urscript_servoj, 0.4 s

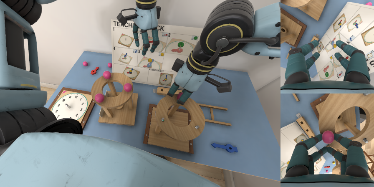R joints 128 27 -106 118 -60 73 96, 347 -22 200, 2 8 -100, -97 23 0, 22, tips 18 -17 131, 19 21 131, -19 5 127, -19 -5 127. L joints 124 36 -108 92 -63 92 98, 484 149 250, 1 -1 -100, 69 72 0, 42, tips 19 29 131, 19 -29 131, -19 -29 131, -19 29 131. Torso joints 542. Head 21 58. Camera 118 25 517, 49 19 -85, 36 -93 0
servoj([2.2260, 0.4644, -1.8442, 2.0548, -1.0443, 1.2806, 1.6802]) # right
rq_move(206) # right
set_thumb([0.018, -0.017, 0.131]) # right
set_index([0.019, 0.021, 0.131]) # right
set_middle([-0.019, 0.005, 0.127]) # right
set_ring([-0.019, -0.005, 0.127]) # right
servoj([2.1592, 0.6236, -1.8779, 1.5978, -1.1046, 1.6036, 1.7185]) # left
rq_move(160) # left
set_thumb([0.019, 0.029, 0.131]) # left
set_index([0.019, -0.029, 0.131]) # left
set_middle([-0.019, -0.029, 0.131]) # left
set_ring([-0.019, 0.029, 0.131]) # left
set_torso([0.542])
set_head([0.3717, 1.0143])

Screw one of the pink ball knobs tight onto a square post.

servoj([2.2460, 0.4557, -1.8636, 2.0524, -1.0387, 1.2674, 1.8129]) # right
rq_move(239) # right
set_thumb([0.018, 0.006, 0.121]) # right
set_index([0.018, -0.014, 0.113]) # right
set_middle([-0.019, -0.015, 0.114]) # right
set_ring([-0.019, 0.013, 0.116]) # right
